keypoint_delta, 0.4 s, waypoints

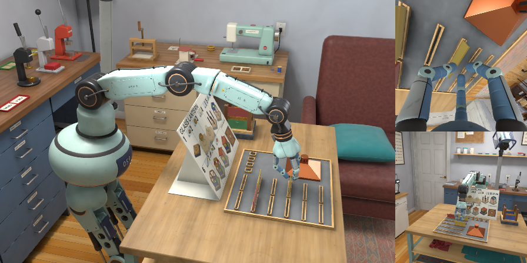R 334 843 1235, 26 96 -7, 93 -27 -24, 20, tips 0 -18 146, 16 9 147, -16 9 147. Base. Camera 1780, 0 48 88, 100 0 0

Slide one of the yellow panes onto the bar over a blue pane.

R500526500500500501500500499t500500500i500500500m500500500 B500500500
